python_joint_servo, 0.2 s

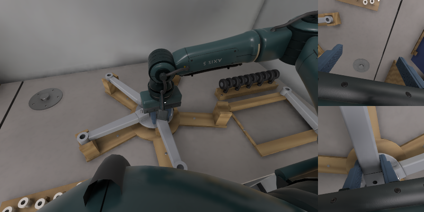R joints 93 34 -103 114 -93 79 -100, 391 -101 119, 1 0 -100, -1 100 0, 35. L joints -10 129 26 93 129 -99 18, 386 388 424, 0 0 -100, 0 100 0, 110. Torso joints 402. Base. Head -15 49. Camera 105 -20 527, 63 -17 -76, -26 -97 0
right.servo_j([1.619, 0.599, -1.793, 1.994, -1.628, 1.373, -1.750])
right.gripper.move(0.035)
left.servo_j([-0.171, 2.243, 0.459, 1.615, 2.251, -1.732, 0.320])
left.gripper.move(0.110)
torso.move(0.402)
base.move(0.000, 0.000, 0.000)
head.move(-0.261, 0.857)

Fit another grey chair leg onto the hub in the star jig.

right.servo_j([1.612, 0.600, -1.797, 1.991, -1.632, 1.368, -1.753])
right.gripper.move(0.024)
head.move(-0.258, 0.854)
